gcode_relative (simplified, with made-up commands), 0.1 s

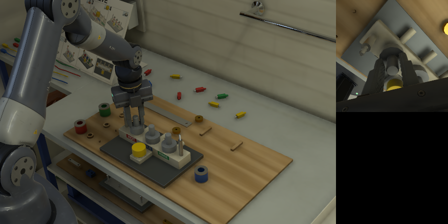R 506 162 858, 1 0 -100, 94 -35 1, 26. Base. Camera -160 -925 1768, 48 66 -57, 78 -62 -7

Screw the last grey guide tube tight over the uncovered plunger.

G91 G1 X0.1 Y-0.3 Z-0.6 A0.1 B0.2 C12.5 S26.0
